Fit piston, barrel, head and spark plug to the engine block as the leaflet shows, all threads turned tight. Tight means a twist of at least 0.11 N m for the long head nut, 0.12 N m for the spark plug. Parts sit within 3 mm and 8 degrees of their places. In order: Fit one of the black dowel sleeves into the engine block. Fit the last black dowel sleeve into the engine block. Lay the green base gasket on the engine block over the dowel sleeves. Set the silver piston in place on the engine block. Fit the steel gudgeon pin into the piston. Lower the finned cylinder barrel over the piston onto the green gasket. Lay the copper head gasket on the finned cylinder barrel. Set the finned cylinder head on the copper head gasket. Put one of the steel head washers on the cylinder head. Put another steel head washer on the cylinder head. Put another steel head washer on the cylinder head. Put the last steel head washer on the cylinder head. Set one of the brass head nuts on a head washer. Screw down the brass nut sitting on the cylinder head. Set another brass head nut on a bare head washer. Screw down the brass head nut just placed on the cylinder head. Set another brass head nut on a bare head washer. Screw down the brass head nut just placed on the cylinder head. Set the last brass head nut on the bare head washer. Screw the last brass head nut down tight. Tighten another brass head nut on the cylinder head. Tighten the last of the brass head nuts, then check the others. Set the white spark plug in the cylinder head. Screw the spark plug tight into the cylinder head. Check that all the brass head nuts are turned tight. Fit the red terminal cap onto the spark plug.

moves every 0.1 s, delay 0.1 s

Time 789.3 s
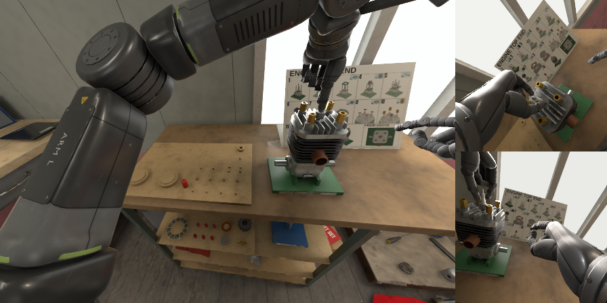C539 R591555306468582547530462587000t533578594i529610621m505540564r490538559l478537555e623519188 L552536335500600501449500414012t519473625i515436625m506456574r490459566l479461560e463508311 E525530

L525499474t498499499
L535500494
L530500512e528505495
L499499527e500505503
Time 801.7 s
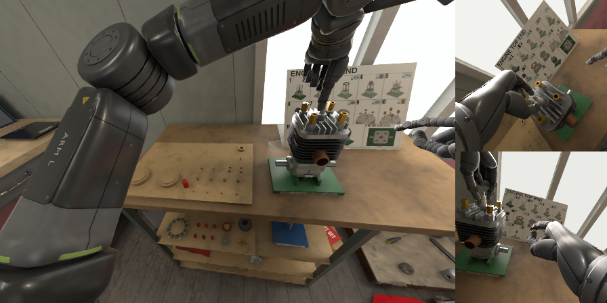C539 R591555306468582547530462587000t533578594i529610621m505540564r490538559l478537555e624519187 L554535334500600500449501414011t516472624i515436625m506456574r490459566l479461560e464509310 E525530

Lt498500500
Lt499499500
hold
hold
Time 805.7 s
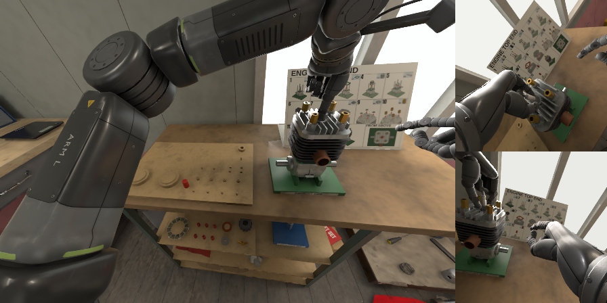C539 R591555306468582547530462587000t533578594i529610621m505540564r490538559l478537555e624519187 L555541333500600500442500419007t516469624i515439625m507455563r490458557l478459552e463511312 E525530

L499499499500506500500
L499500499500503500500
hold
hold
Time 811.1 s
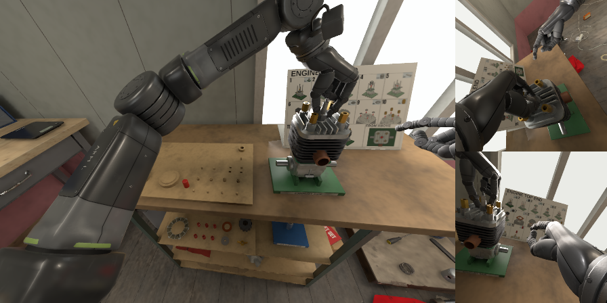C539 R591555306468582547530462587000t533578594i529610621m505540564r490538559l478537555e624519187 L556541332500600500400500498004t516468624i517443625m507454562r489457555l478458551e462524319 E525530

L498499501t500490497i501508497
L499499500t500499500i500501500
L499499499t500501500i500499500
L499499499
Lt499504500i499495500m500501503r500501503l501501502
Lt498505500i498492500m500501506r500501505l501501504
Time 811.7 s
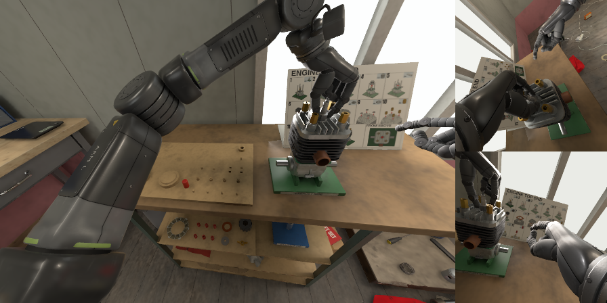C539 R591555306468582547530462587000t533578594i529610621m505540564r490538559l478537555e624519187 L556542332500600499400500496007t518469624i518441625m507454563r490457556l478458551e462524318 E525530

L499498496r500501505l501501504
Lm500500506r500501505l501501505
Li499498500m500499504r500500503
Lt499501500m500500504r500500502l501501503
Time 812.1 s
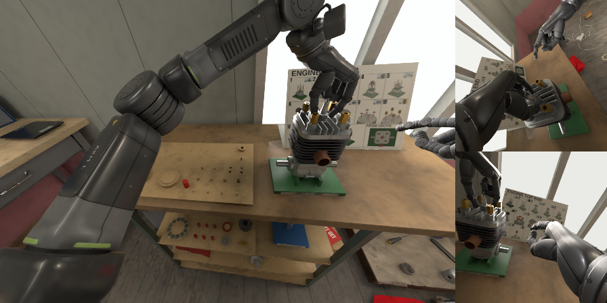C539 R591555305468582547530462587000t533578594i529610621m505540564r490538559l478537555e624519187 L556541332500600500400500497015t516474624i516433625m506455570r490459563l478460558e462524318 E525530

Lm500500505r500500502l500500501
Ll500500501
Lm499500506
Lr500501502
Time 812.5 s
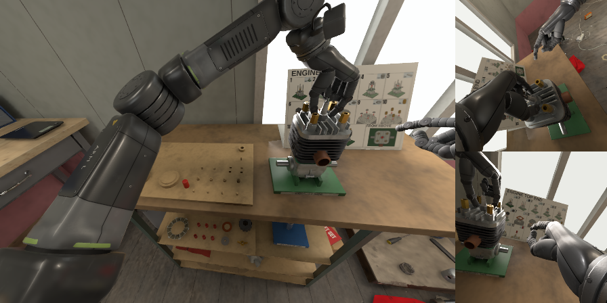C539 R591555305468582547530462587000t533578594i529610621m505540564r490538559l478537555e624519187 L556541332500600500400500497015t515474624i515432625m506456572r490459565l478461559e462524318 E525530

L499501498500497500500t500495499i500503499m500500502r500501501
L499501499500493500500t501489497i501509498m500500499r500500498l501500498
L499501499500488500500t502482495i502515496m500500497r500500497
L499501499500484500500t502482495i502515496m500500497r500500497l501500497
L498500499500480500500t501488497i501507498m500500497r500500497
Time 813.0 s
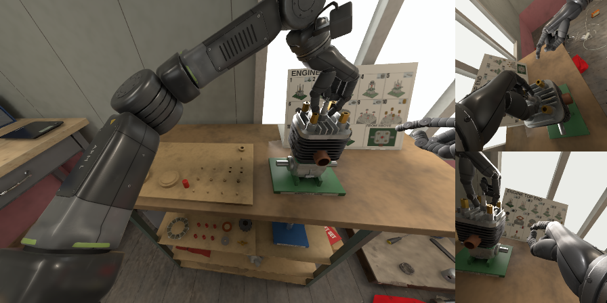C539 R591555306468582547530462587000t533578594i529610621m505540564r490538559l478537555e624519187 L556541332500600500401500488009t515471624i516438624m506456571r490459564l479461558e461523318 E525530

L498500500501478500500t501490498i500504499m500500497r500500497l501500498
L498500500501479500500t502493499i500501500r500500497l500500498
L498499500500483500500t502496500i499499501m500500497r500500497l500500498
L499498500500487500500t502499500i499498501m500500497r500499498
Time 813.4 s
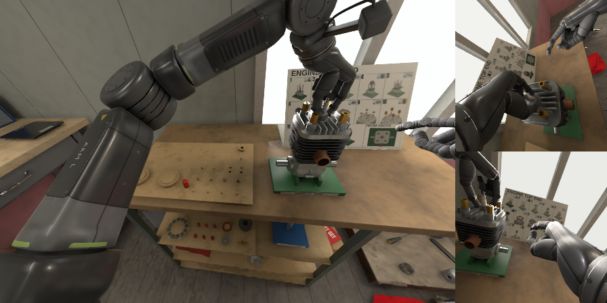C539 R591555306468582547530462587000t533578594i529610621m505540564r490538559l478537555e624519187 L556542332500600500408500462007t514469623i516439624m506456568r490459560l479461555e459520317 E525530

L499499500500491500500t502500500i500498500m500500499l500499499
Lt500504501i500496501m500500502r500499501l500499501
Li499497501m500500504r500500504l500500502
Lm500500505r500501504l501501503
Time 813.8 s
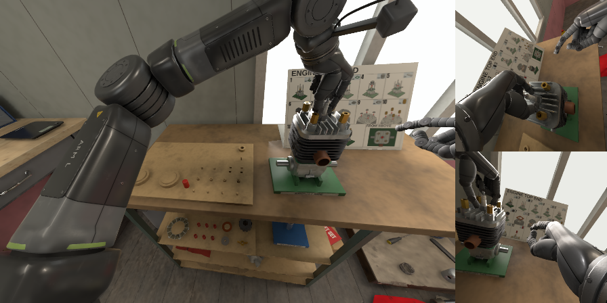C539 R591555306468582547530462587000t533578594i529610621m505540564r490538559l478537555e624519187 L556541333500600500414500449010t516471624i516436625m506456566r490459559l478460554e460518316 E525530

Lt499502500i499498500m500500506r500501506l501501504
Lm500500505l501501504
Lt500494500i500505500
Lt500494500i500504500
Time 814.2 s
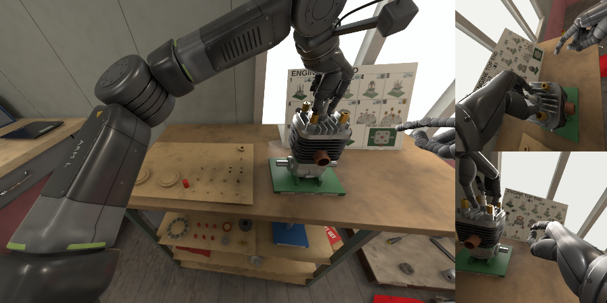C539 R591555306468582547530462587000t533578594i529610621m505540564r490538559l478537555e624519187 L556541333500600500414500449014t515473625i515432625m507457573r490460565l479461559e460518316 E525530

L498500499t500494500i500505500
Lt500494500i500506500
Lt500493499
L499500499t500493499i501507499
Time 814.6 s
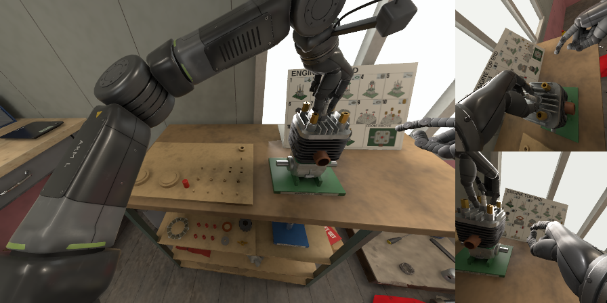C539 R591555306468582547530462587000t533578594i529610621m505540564r490538559l478537555e624519187 L555541333500600500414500449007t515469625i516437626m507456575r490460566l479461560e459518316 E525530

Lt500497499i501507499
Lt501495498
Lt501485495i502513495m500500497r500500498l500499498
Lt502476491i503521491r500500497l501500497
Lt503473489i504524489m500500497l501500497
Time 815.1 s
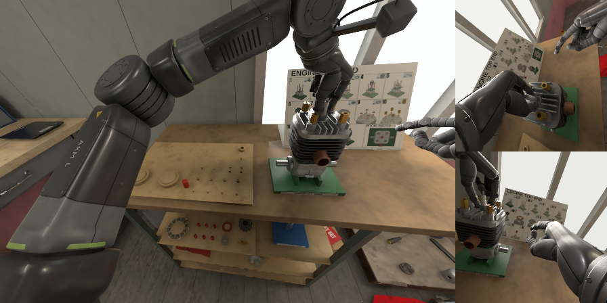C539 R591555306468582547530462587000t533578594i529610621m505540564r490538559l478537555e624519187 L555541333500600500414500450003t515467625i516441626m506456574r490460566l479461559e459518316 E525530

Lm500500497r500500497l501500497
Lt503474490m500500497r500500497
Lm500500497r500500497l500500498
Lm500500497r500500497l500500498
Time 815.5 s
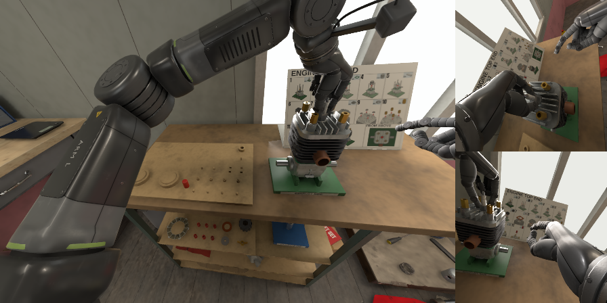C539 R591555306468582547530462587000t533578594i529610621m505540564r490538559l478537555e624519187 L555541333500600500414500449002t515466624i518441626m507456570r490460562l480461555e459518316 E525530

Li502523490m500500497l500500498
Lt503477491i502522490m500500497r500499497l500499498
Lt503477492i502521491m500500497
Lt504478492m500500497l500499499
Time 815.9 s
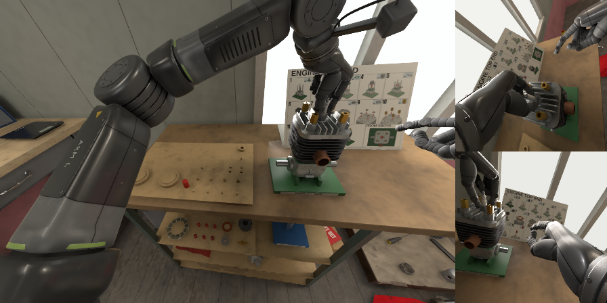C539 R591555306468582547530462587000t533578594i529610621m505540564r490538559l478537555e624519187 L555541333500600500414500450002t514466624i516441626m507456566r491460558l479461553e459518316 E525530

Li503519492m500499498r499499499l500499499
hold
Lt504479492r499499499
Lr500499499l499499499
Li503519493r500499499
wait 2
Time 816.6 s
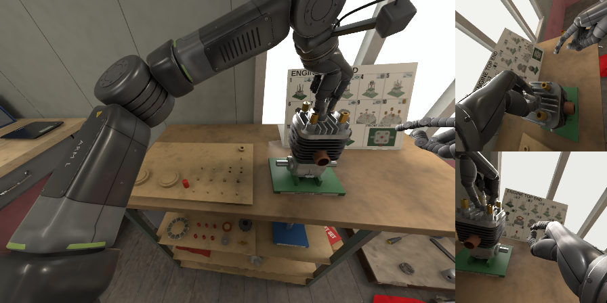C539 R591555306468582547530462587000t533578594i529610621m505540564r490538559l478537555e624519187 L555541333500600500414500450004t515466625i515440626m507455563r490457556l478458551e459518316 E525530

hold
L498499500
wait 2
L498499500500504500500
L498499500500508500500
L499499500500513500500e500505502
L499499500500515500500t501480493
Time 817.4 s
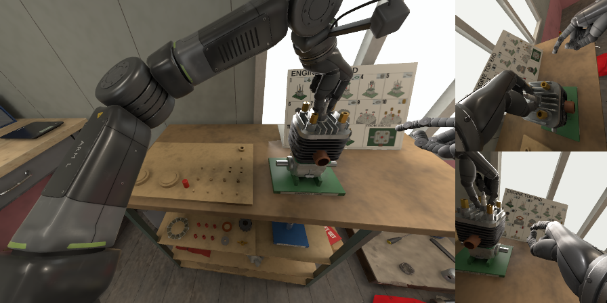C539 R591555306468582547530462587000t533578594i529610621m505540564r490538559l478537555e624519187 L555541333500600500410500456004t517466625i515440626m507455563r490457556l478458551e459519317 E525530

L499499500500514500500
L499499499500511500500
L499499499
Lt497480493i504520492
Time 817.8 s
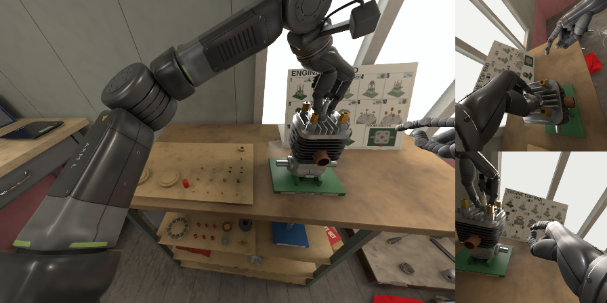C539 R591555306468582547530462587000t533578594i529610621m505540564r490538559l478537555e624519187 L555541333500600500404500471003t519466625i515441626m507455563r490457556l478458551e459521318 E525530

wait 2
Lt499480493
L499499499500502499500
L499499499500506499500
L498499499500508500500
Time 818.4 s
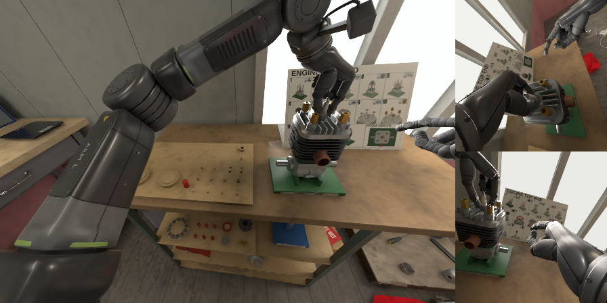C539 R591555306468582547530462587000t533578594i529610621m505540564r490538559l478537555e624519187 L555541333500600500404500473003t519466625i517441626m507455563r490457555l478458551e460521318 E525530

L499499499500508500500
L499499498500506500500
hold
hold
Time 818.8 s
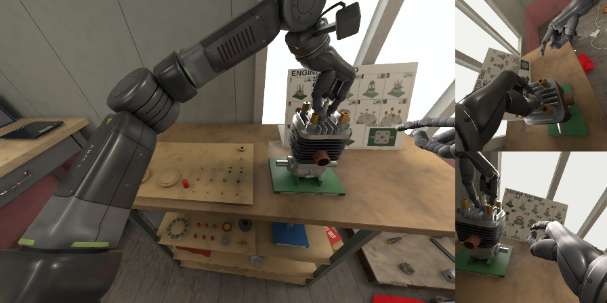C539 R591555305468582547530462587000t533578594i529610621m505540564r490538559l478537555e624519187 L555541333500600500402500483003t520466625i517441626m507455563r490457555l478458551e460523318 E525530

L499499499500504500500t498478492i502522491
L499499499500508500500t498477491
L499499499500509500500i504523490
L498499499500508500500
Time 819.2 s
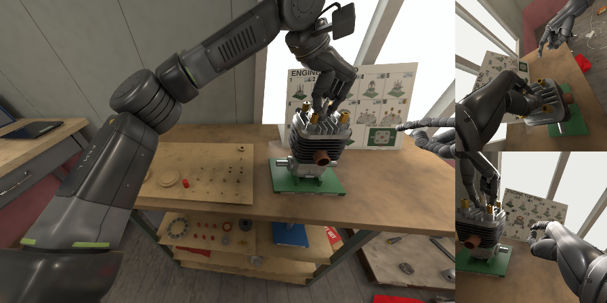C539 R591555305468582547530462587000t533578594i529610621m505540564r490538559l478537555e624519187 L555541333500600500401500488004t520466625i515440626m507455563r490457556l478458551e461524319 E525530

hold
Lt499477491
Lt500477491
Lt501477491i492520491
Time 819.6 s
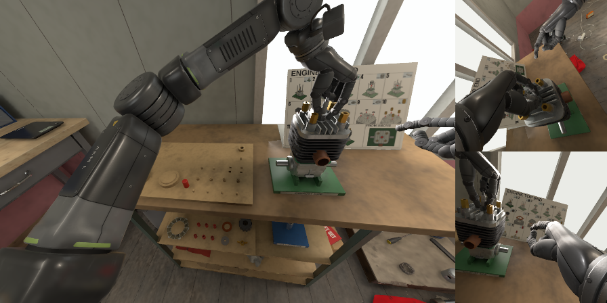C539 R591555306468582547530462587000t533578594i529610621m505540564r490538559l478537555e624519187 L555541333500600500400500495001t519465625i528444625m506455563r490457556l478458551e462525319 E525530

hold
L499499501t501488496i496512495
L498500501t500501500i511504499
L497500500502500500500t499501500i512502499
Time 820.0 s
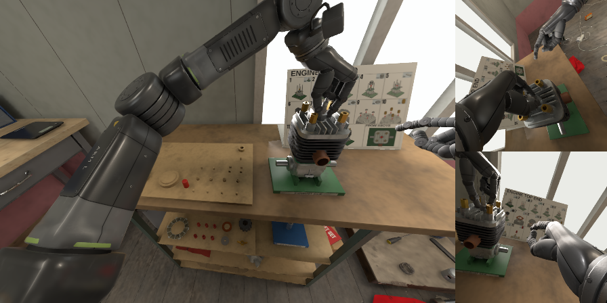C539 R591555306468582547530462587000t533578594i529610621m505540564r490538559l478537555e624519187 L556541332500600499400500496003t520466625i519441626m506455562r490457555l478458551e462525319 E525530

Lt499501500i507501499
Lt498502500i502500500
Lt497504500i499496500m500501502r500501502l501501502
Lt496508500i493491500m500502506r500501505l501502505
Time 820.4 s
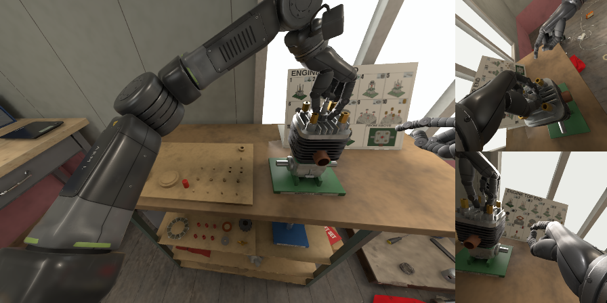C539 R591555306468582547530462587000t533578594i529610621m505540564r490538559l478537555e624519187 L555542332500600500400500495005t520467624i529440626m506455564r490457556l477459551e461525319 E525530

Lt496508500i490492500m500502508r500503506l501502506
Li491494500m500501507r500502506l501501505
Lt498501500m500500505r500501505l501500504
Li496498500
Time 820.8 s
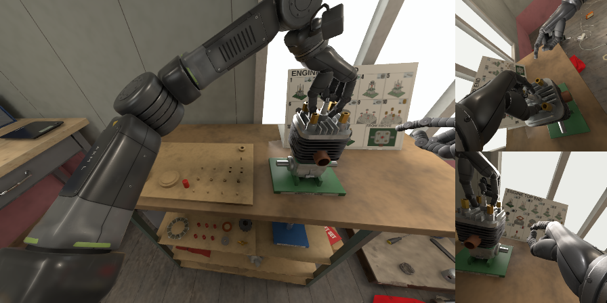C539 R591555305468582547530462587000t533578594i529610621m505540564r490538559l478537555e624519187 L555541332500600500400500496015t516475624i519433625m506457572r490460563l478461557e462525319 E525530

Li497500500
Li498500500m500499503r500500501
Lt500499500i499501500
L500498499502497500500
L500496498505493501500m499499503
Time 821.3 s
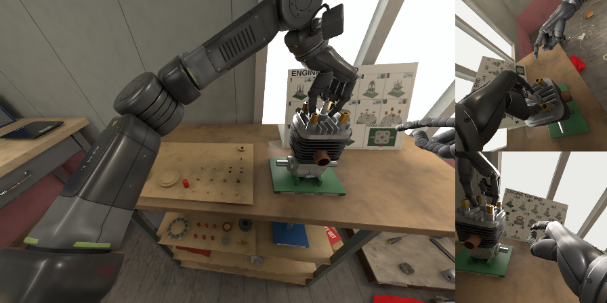C539 R591555306468582547530462587000t533578594i529610621m505540564r490538559l478537555e624519187 L555541332500600500400500496015t515474625i516432625m507457572r490460566l479460559e462525319 E525530

L500492497509489501500m499499503e496483494
L500490497512486502500e497478491
L500491496515484504500
L501495495518483506500
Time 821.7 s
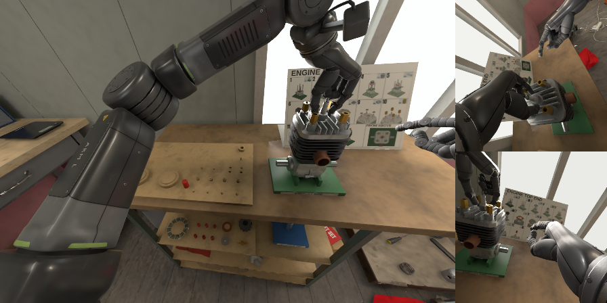C539 R591555305468582547530462587000t533578594i529610621m505540564r490538559l478537555e624519187 L556539332497599513402500479015t515474625i515432625m506456576r490460566l479460559e461517315 E525530

L501497495520482508500
L501499496521482508500m500500499
L501500497521482509500
L502501497521484509500
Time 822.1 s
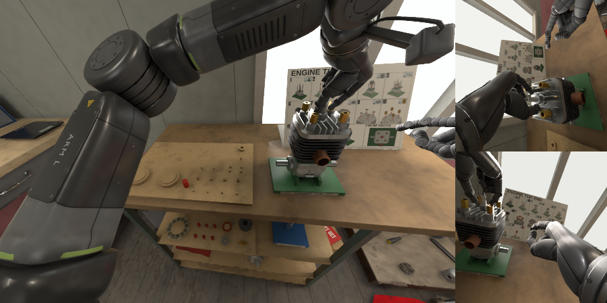C539 R591555306468582547530462587000t533578594i529610621m505540564r490538559l478537555e624519187 L556538332483593533409498459015t515474625i515433625m506456576r490460566l479460559e465509311 E525530

L502503497520487510500
L501505497518490511500e527488479
L500505498515493510500
L500504498511495508500
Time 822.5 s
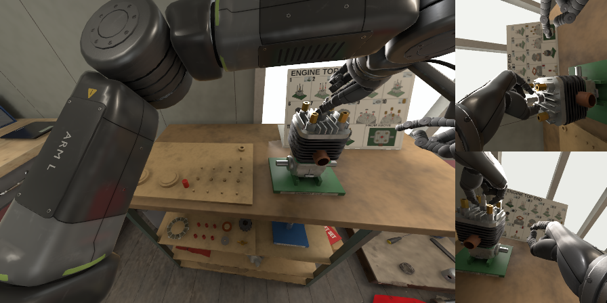C539 R591555306468582547530462587000t533578594i529610621m505540564r490538559l478537555e624519187 L556539332463577552419500442014t515474625i515433625m506456575r490460566l479460559e475503303 E525530

L499506499507497505500
L499507499504498503500
L499505500
hold
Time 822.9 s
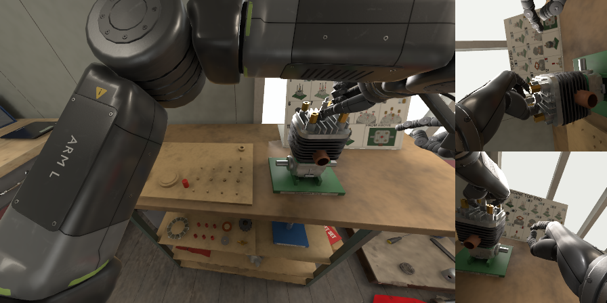C539 R591555306468582547530462587000t533578594i529610621m505540564r490538559l478537555e624519187 L556541332454567558422501438014t515474625i515433625m506456575r490460566l479460559e481502299 E525530

hold
L498499499
hold
Lt500494500i499504500
L498499500
Lt500494500i500505500
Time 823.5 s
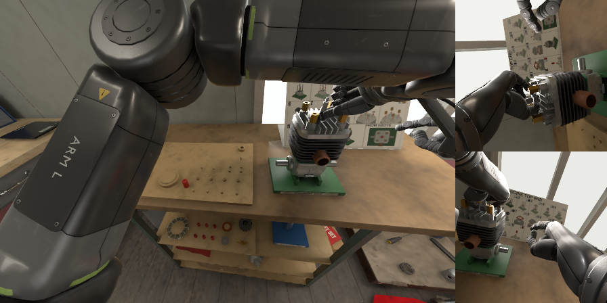C539 R591555306468582547530462587000t533578594i529610621m505540564r490538559l478537555e624519187 L556542332454567558422500438014t515473625i516433625m506456575r490460566l479460559e481502299 E525530

Lt500493499i500505500
Lt500493499i500506500
Lt500493499i500507499m500501499
Lt500498499i500503499
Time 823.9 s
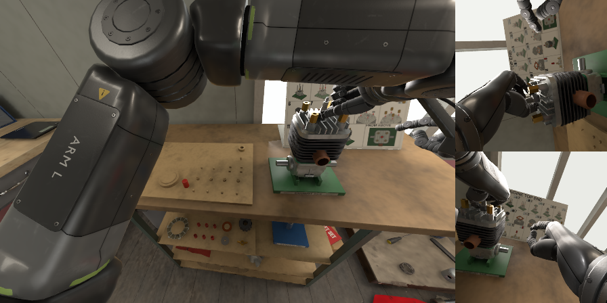C539 R591555306468582547530462587000t533578594i529610621m505540564r490538559l478537555e624519187 L556542332454567558422500438005t514468625i515439626m506456575r490460566l479460559e481503299 E525530

Lt501492497i501509497m500500498r500500499
Lt502484495i503516495m500500497r500500497l500500497
Lt502481494i503519493m500500497
Lm500500497r500500497l501500497
Lt502481493m500500497r500500497l501499498
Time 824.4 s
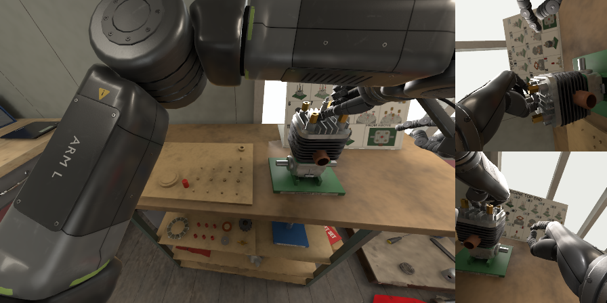C539 R591555306468582547530462587000t533578594i529610621m505540564r490538559l478537555e624519187 L556542332454567558422500438004t515467624i515440626m506456571r490460563l479460557e481502299 E525530

Lm500500497l501499498
Lm500500497r500500497l500500498
hold
Lm500500497r500499497l500500498
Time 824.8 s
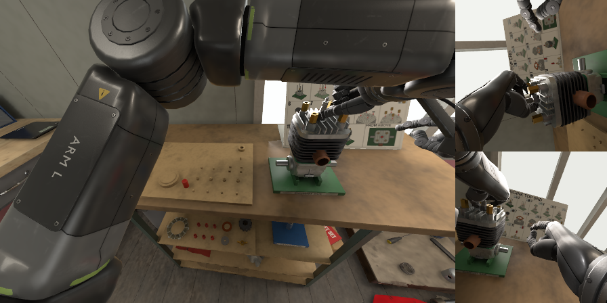C539 R591555306468582547530462587000t533578594i529610621m505540564r490538559l478537555e624519187 L556542332454567558422500438006t514468625i515439626m506456568r490460560l479460554e481502299 E525530

L497498499500504500500
L497498499500508500500m500500497l500499498
L496498498500513500500i503520492m500500497r500499499
L496499498500514500500
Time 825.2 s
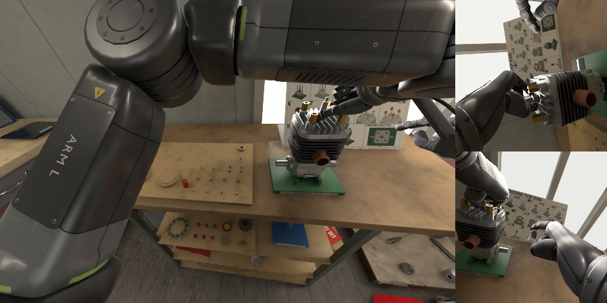C539 R591555306468582547530462587000t533578594i529610621m505540564r490538559l478537555e624519187 L556542332457567561419500442005t515468624i515440626m506456565r490459557l479459552e478502300 E525530

L497499499500513500500
L498499499500509500500m500499499r499499499l500499499
L498499499500506500500
hold
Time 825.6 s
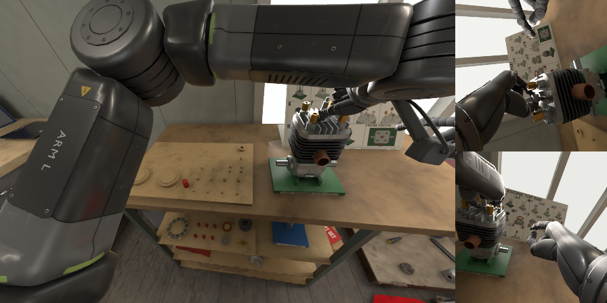C539 R591555306468582547530462587000t533578594i529610621m505540564r490538559l478537555e624519187 L556542332468567567410500457002t516465624i515441625m506455562r490458556l479458551e471503304 E525530

hold
L499499499500502500500
L498499499500505500500e493499502
L497499499500508500500e489500504
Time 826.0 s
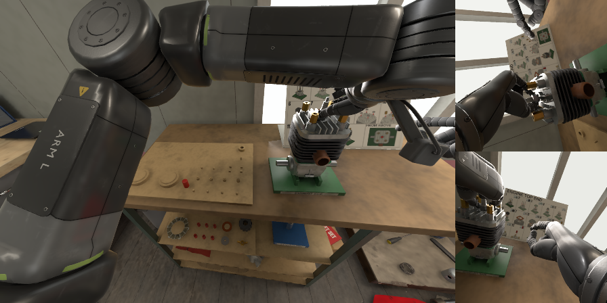C539 R591555306468582547530462587000t533578594i529610621m505540564r490538559l478537555e624519187 L556542332470566568409500459003t516466624i516441625m506455562r489458556l478458551e471503304 E525530

L497499499500510500500
L497499499500509499500
L497499499500506499500
L497499500500503500500
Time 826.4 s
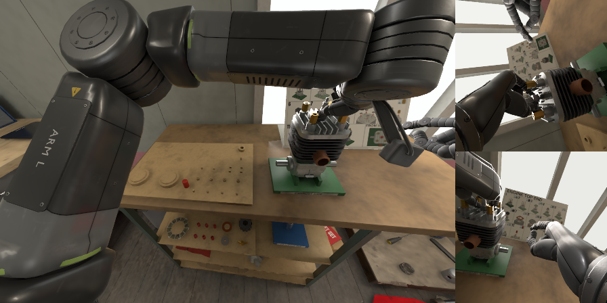C539 R591555306468582547530462587000t533578594i529610621m505540564r490538559l478537555e624519187 L556542331478567572404500471003t517465624i515440626m506455562r489458556l479458551e465504307 E525530

hold
hold
Lt499486496i503515495r500499500
Lt500496499i501505499r500499500
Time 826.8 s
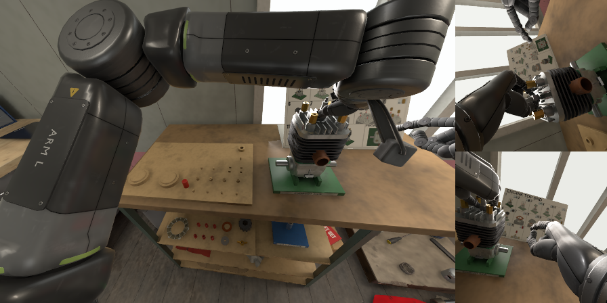C539 R591555306468582547530462587000t533578594i529610621m505540564r490538559l478537555e624519187 L556542332479566572404500472002t518465624i515440626m506455562r489458556l479458551e465504307 E525530

Lt500501500i500499500r500501500
Lt500502500i500498500r500501500
Lt500503500i500498500
Lt499503500i499499499
